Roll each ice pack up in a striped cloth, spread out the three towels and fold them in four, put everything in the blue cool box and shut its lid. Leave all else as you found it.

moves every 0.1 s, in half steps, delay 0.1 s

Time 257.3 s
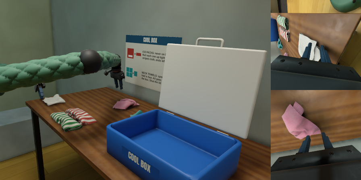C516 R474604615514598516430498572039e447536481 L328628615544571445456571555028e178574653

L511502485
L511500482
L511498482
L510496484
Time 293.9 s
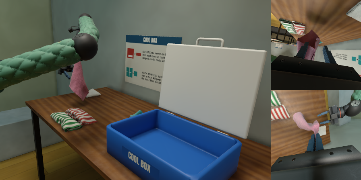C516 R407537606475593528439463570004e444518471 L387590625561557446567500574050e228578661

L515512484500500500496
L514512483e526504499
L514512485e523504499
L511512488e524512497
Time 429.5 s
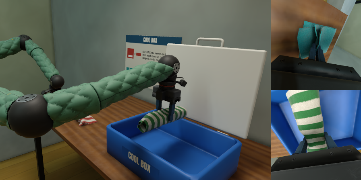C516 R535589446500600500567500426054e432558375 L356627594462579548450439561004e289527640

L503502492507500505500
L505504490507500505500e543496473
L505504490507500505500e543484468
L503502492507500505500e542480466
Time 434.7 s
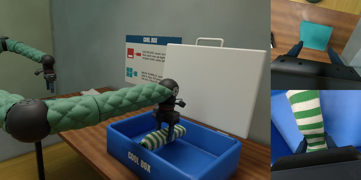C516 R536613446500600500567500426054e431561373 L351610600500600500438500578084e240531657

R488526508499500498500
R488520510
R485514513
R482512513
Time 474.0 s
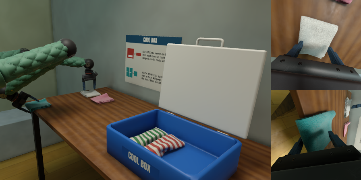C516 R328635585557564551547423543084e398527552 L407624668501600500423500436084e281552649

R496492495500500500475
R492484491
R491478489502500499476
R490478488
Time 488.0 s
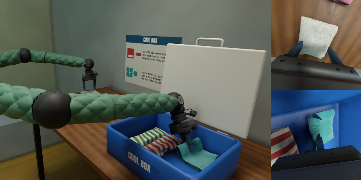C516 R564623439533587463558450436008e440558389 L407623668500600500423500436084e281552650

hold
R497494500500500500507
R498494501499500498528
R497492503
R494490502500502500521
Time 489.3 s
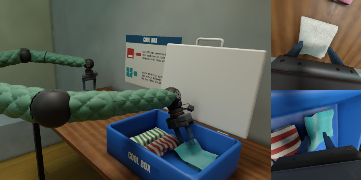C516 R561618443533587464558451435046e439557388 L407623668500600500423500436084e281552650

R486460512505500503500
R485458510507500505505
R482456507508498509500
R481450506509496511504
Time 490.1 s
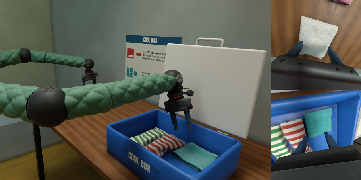C516 R555600446524594476565466432058e438556385 L407623667500600500423500436084e281552650

R475446495508496509500
R480456496507498508500
R489476496
hold
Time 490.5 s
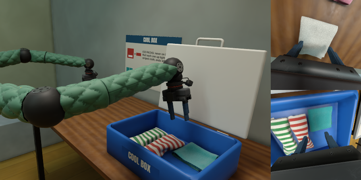C516 R551590445518597483569475432058e437555383 L407623668500600500423500436084e281552650

hold
hold
L497500500500500500497
L498506501500500500493
L498512501
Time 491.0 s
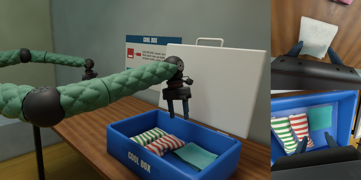C516 R550589445517597483569476432058e437555383 L407624668500600500423500436084e281552650

L497514503500500500495
L497516503
L497516503
L498512501
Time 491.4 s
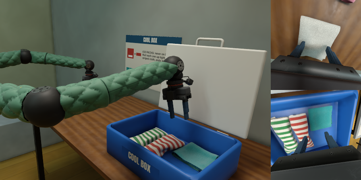C516 R550589445517597483569476432058e437555383 L407627668500600500423500436072e282554650

L498510501e525508489
Re507488515 L497510500e526508488
L497508500500500500497e523514490
L497506500e522520492
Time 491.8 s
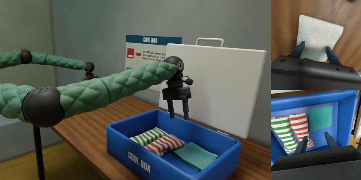C516 R550589445517597483569476432058e437554383 L407630668500600500423500436072e282555649

L497504500
hold
hold
hold
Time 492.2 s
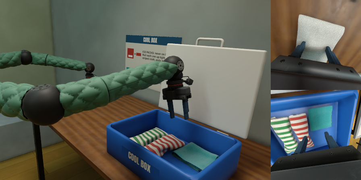C516 R550589445517597483569475432058e437553383 L407632668500600500423500436069e282556649

hold
R496494501
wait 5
L496496501
L494496502
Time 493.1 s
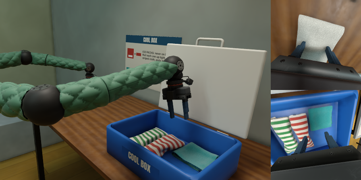C516 R550589445517597483569476432058e437553383 L407632668500600500423500436069e282556649

hold
hold
hold
L493498495
L488500489502502499500
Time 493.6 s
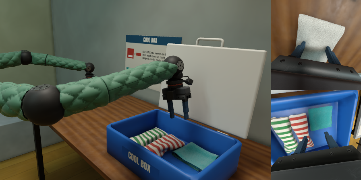C516 R550589445517597483569476432058e437553383 L407632669500600500423500436069e282556650

L481500482502504499500
L474502473500508500500
L470502468500510500500
L467502465500510500500
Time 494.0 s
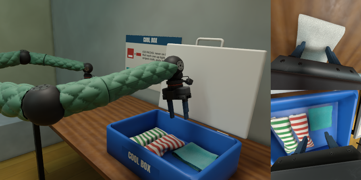C516 R550589445517597483569476432058e437553383 L404632665500600500421500438069e278555651

L467500465500508500500
L467500465500508500500
L466500464500510500500
L464502462498514501500
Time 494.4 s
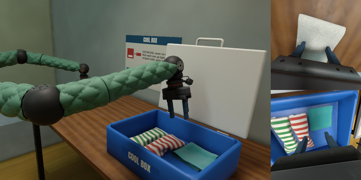C516 R550589445517597483569476432058e437553383 L397632658500600501418501443069e271555654

L463502463498520501500
L463500460498524501500
L462500459500528500500
L461502457500530500500
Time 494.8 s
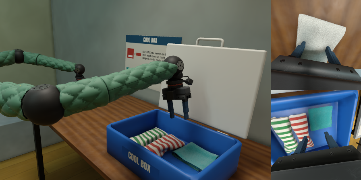C516 R550589445517597483569476432058e437553383 L390632650500600501411500455069e265555656

L461502457498528501500
L459502459498528501500
L458502457500530500500
L456502456500530500500
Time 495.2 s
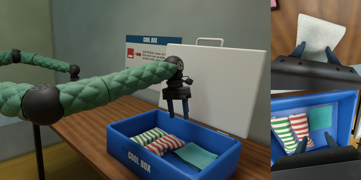C516 R550589445517597483569476432058e437553383 L383632642500600501403500474069e258555658

L458502454498530501500
L458502454498528501500
L456502456498528501500
L456502456498530501500
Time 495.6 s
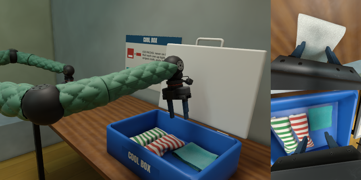C516 R550589445517597483569476432058e437553383 L374632632500600501400500496069e252555659

L456502456498530501500
L456502456498528501500
L458502454500528500500
L459502456500530500500
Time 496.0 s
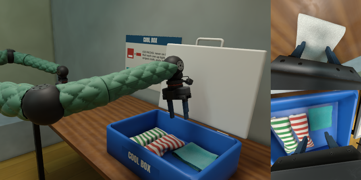C516 R550589445517597483569476432058e437553383 L366632623500600501401500517069e246556660

L458502457498530501500
L459502459498530501500
L460502460498530501500
L460502460498528501500
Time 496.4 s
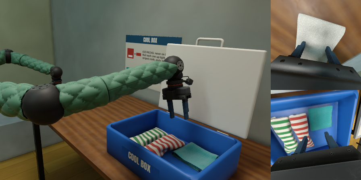C516 R550589445517597483569476432058e437553383 L358632615500600501407500538069e241556661

L460502460498528501500
L463502460498530501500
L466502464498528501500
L466502464500526500500
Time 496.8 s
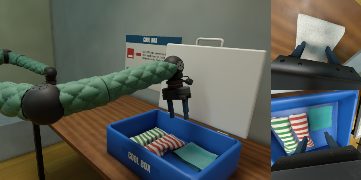C516 R550589445517597483569476432058e437553383 L350632607500600501417500556069e238557661

L466502466500520500500
L467502468498512501500
L469502471498506501500
L469502471498506501500
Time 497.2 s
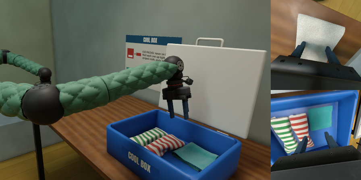C516 R550589445517597483569476432058e437553383 L344632600500600501426500567069e235557662

L471502472
L472502471500504500500
L474502473500504500500
L472502474498506501500
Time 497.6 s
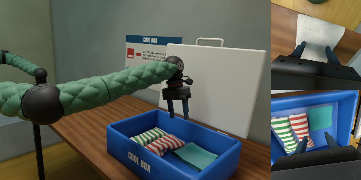C516 R550589445517597483569476432058e437553383 L339632594500600501428500570069e233558662

L476502478
L480502483500502500500
L487502488500502500500
hold
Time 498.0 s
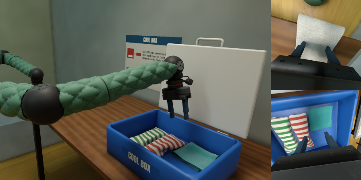C516 R550589445517597483569476432058e437553384 L334632590500600501430500572069e232558662

L496502498
hold
hold
R475496508501496502503 L497494500
R452496521503490503505 L497484500
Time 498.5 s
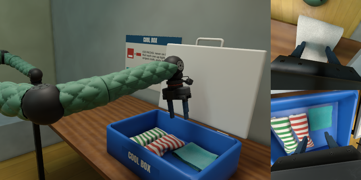C516 R550589446517597483570476432058e437553384 L333632589500600501431500572069e232558662

R425496533503486503500 L497470500498502501500
R410498543502482506500 L497462500
R400500547504482507500 L500460503
R399500551504480507505 L505462506
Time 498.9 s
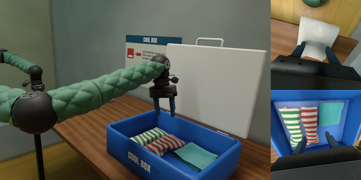C516 R534589453516598486577479440063e433557377 L333626589500600500432500573069e231556662

R399500551504480507500 L521462519500502500500
R399502551504480510500 L539462533500504500500e526480496
R397502552504480510500 L558462545e536482495
R398502554505480509504 L569466552499502498500e539488496
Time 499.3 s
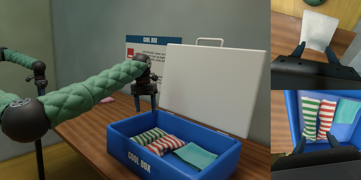C516 R514590463513599491586484452068e430561371 L339619594500600500433500574069e233552661

R398500554505482509500 L573476553499504498500e546494495
R400500552504482507500 L570482550
R400500555502480509500 L570490548500502500500
R401502554504480510505 L568496542502502499500
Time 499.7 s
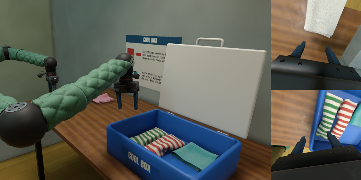C516 R493591475509599495593489464072e428563369 L355614605500600499434500575069e240550660

R399502558505480509500 L571498539502502499500
R404502557504480507500 L571500536502502499500e565506489
R402502558504480507500 L577500534e570506487
R401502560505480509503 L578500533502502499500e573506484
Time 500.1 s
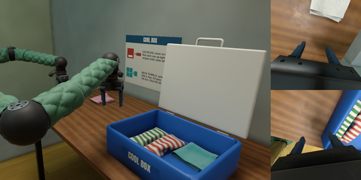C516 R473592486504600498597495477077e429562370 L371614613499600499435500576069e251551659

R404502560504480507500 L583502531e576510481
R406500560503480503500 L584504530502502499500e581510477
R405502561503478500500e525472542 L587504528502504499500e583514473
R406502563502478499500e526466546 L589506526e586514471
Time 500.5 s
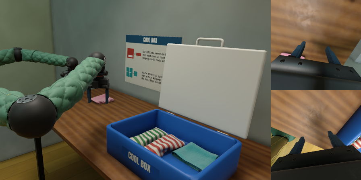C516 R454593499502600500600498492080e432559375 L389616620499600500437500577069e265551655

R406500566503478497500 L593506525e592516465
R406504566503480497500 L595510524500502497500e594518461
R409504563502480499500 L598512521
R407504564500478497503 L601516521502502499500
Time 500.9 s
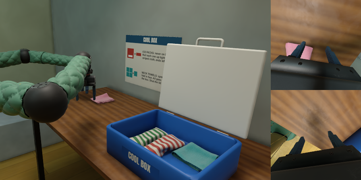C516 R434594512504600502600496508080e437552384 L409618625499600499438500578069e282553649

R409502566503478497500 L602518520502502499500
R410502564503478497500e529460586 L601518519502502499500e608526433
R406504566503478497500e529458594 L587518512502502499500e597524432
R409504563503480497500e524458598 L560512509
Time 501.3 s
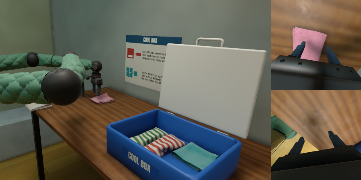C516 R416595526506600504597494524083e443544400 L431622630499600499439500579069e302557638

R409506563503478497500 L531506505
R409504563502478496500
R412506560500480497500
R415506558503480497500e509472608
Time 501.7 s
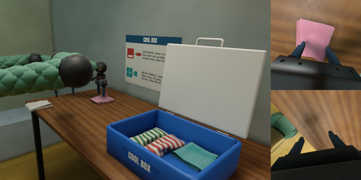C516 R397597539508600505592491538083e448535421 L437624631499600499439500579069e310559632

R417508556505480496500e505470607 L499496498
R418506555506484492500e501472611
R418508558508486488500e497476619
R418508558509488487500e490476623
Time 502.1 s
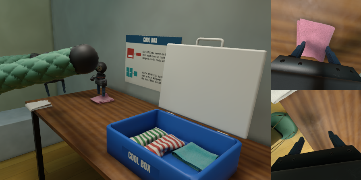C516 R381599551512599510586485549083e449528444 L438624631499600500439500580069e311559632

R418510558509488487500e484478625
R421510555508488488500e479482619
R423510551508488488500e473488619
R421512550509488487500e467488618
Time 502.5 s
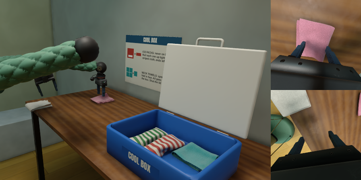C516 R364602564520597517579474556083e445521471 L437624631499600500439500579069e311559632

R427512544509488487500e465492610
R432512540508488488500e462492599
R436512537509490487500e462496594
R441514530509492487500e460500588
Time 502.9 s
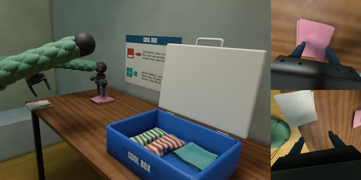C516 R349605573528593524571463560083e437516495 L438624631499600500439500579069e311559632

R442514521511494485500
R439516515514498485500
R436516508514500485500
R435518504514500485500
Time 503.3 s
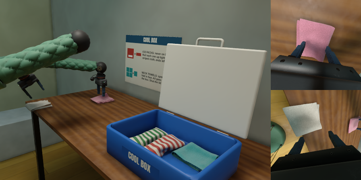C516 R337609578536587533565451558083e426514514 L437624631499600500439500579069e311559632

R438518501514500485500e436502585
R442518500514500485500
R451518498514500485500
R462522496514500485500
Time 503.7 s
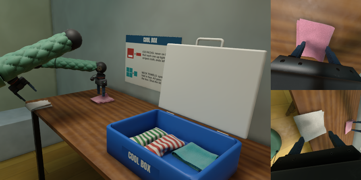C516 R325613578545579542559438553083e411513533 L437624631499600500439500579069e311559632

R476522497511500488500
R487522498509500489500
R496524498508500491500
R499526498506500492500
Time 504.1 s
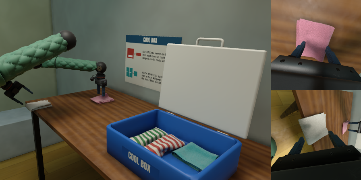C516 R321618578552571547553430547083e400515546 L437624631500600500439500579069e311559632

R499530498505500493500
R499530498503500495500
R499530498505500496500e490522516
R499530498505500496500
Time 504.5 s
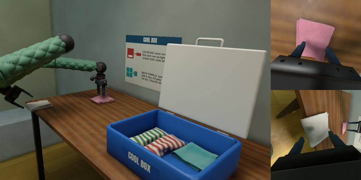C516 R321625578555567550550426545083e395520551 L437624631500600500439500579069e311559632

R499524498505500496500
R499518498503500497500
R499510498
R499502498
